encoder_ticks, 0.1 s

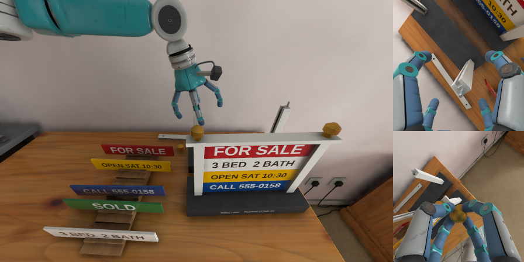R joints 60 53 -54 124 57 -88 -128, 457 -177 335, 44 11 -89, -81 -38 -44, 21, tips 0 -17 122, 17 0 123, 0 18 123, -17 0 123. L joints 56 51 -61 100 73 -71 87, 488 191 229, 16 -23 -96, -87 -50 -2, 107, tips 0 61 123, 60 0 123, 0 -60 123, -60 0 123. Torso joints 580. Base. Head 26 37. Camera 154 38 428, 72 35 -60, 44 -90 0
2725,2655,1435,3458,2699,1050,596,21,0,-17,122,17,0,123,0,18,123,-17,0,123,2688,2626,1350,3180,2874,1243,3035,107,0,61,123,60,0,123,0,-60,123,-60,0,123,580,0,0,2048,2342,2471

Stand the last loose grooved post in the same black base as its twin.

2726,2655,1435,3459,2699,1049,597,6,0,-7,117,2,-3,115,-1,1,114,-2,-3,116,2700,2666,1372,3231,2911,1213,3022,91,0,55,123,49,0,123,0,-48,123,-49,0,123,580,0,0,2048,2341,2471
